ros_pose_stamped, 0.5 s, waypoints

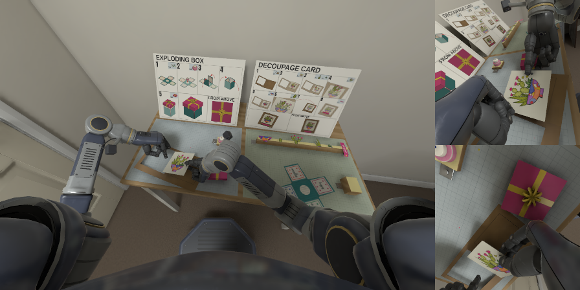R 363 115 55, 32 88 -36, -13 -34 -93, 0, tips 15 40 125, 24 53 126, 6 52 126, -10 41 61, -21 40 55. L 403 220 54, -20 -26 -94, -42 90 -16, 0, tips 21 -44 80, 17 -48 124, 6 -44 74, -10 -40 66, -22 -38 60. Base. Head 0 56. Camera 104 1 580, 56 0 -83, 0 -100 0
right_pose: {position: {x: 0.3629, y: 0.1155, z: 0.0552}, orientation: {x: -0.812, y: 0.147, z: -0.094, w: 0.558}}
right_gripper: {position: 0.0000}
right_thumb: {thumb_x: 0.0153, thumb_y: 0.0403, thumb_z: 0.1247}
right_index: {index_x: 0.0240, index_y: 0.0529, index_z: 0.1259}
right_middle: {middle_x: 0.0062, middle_y: 0.0523, middle_z: 0.1255}
right_ring: {ring_x: -0.0096, ring_y: 0.0407, ring_z: 0.0607}
right_little: {little_x: -0.0214, little_y: 0.0401, little_z: 0.0547}
left_pose: {position: {x: 0.4028, y: 0.2197, z: 0.0539}, orientation: {x: 0.201, y: -0.965, z: 0.108, w: 0.128}}
left_gripper: {position: 0.0000}
left_thumb: {thumb_x: 0.0212, thumb_y: -0.0443, thumb_z: 0.0804}
left_index: {index_x: 0.0172, index_y: -0.0476, index_z: 0.1245}
left_middle: {middle_x: 0.0061, middle_y: -0.0436, middle_z: 0.0741}
left_ring: {ring_x: -0.0098, ring_y: -0.0403, ring_z: 0.0662}
left_little: {little_x: -0.0223, little_y: -0.0383, little_z: 0.0603}
base: {forward: 0.0000, left: 0.0000, turn_left: 0.000}
head: {pan: 0.000, tilt: 0.977}

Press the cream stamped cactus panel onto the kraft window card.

right_pose: {position: {x: 0.3550, y: 0.0962, z: 0.0549}, orientation: {x: -0.811, y: 0.148, z: -0.100, w: 0.557}}
right_thumb: {thumb_x: 0.0151, thumb_y: 0.0459, thumb_z: 0.1230}
right_index: {index_x: 0.0235, index_y: 0.0508, index_z: 0.1253}
right_middle: {middle_x: 0.0060, middle_y: 0.0496, middle_z: 0.1243}
right_ring: {ring_x: -0.0097, ring_y: 0.0410, ring_z: 0.0610}
right_little: {little_x: -0.0211, little_y: 0.0400, little_z: 0.0550}
left_pose: {position: {x: 0.3949, y: 0.1987, z: 0.0531}, orientation: {x: 0.201, y: -0.965, z: 0.109, w: 0.128}}
left_thumb: {thumb_x: 0.0208, thumb_y: -0.0438, thumb_z: 0.0805}
left_index: {index_x: 0.0173, index_y: -0.0481, index_z: 0.1241}
left_middle: {middle_x: 0.0061, middle_y: -0.0437, middle_z: 0.0740}
left_ring: {ring_x: -0.0098, ring_y: -0.0398, ring_z: 0.0662}
left_little: {little_x: -0.0222, little_y: -0.0383, little_z: 0.0602}
